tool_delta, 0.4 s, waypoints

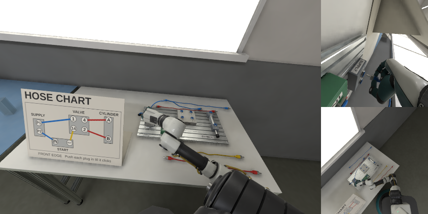R -24 479 510, -6 34 94, -100 -2 -6, 2, tips 18 35 106, 18 59 108, 6 45 63, -10 43 56, -22 42 51. Base. Head -41 36. Camera 565, 5 65 76, 100 -7 0

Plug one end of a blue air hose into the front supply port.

R510499503499497501498t503523485i505477483m500500500r500500500l500500500 B500500500
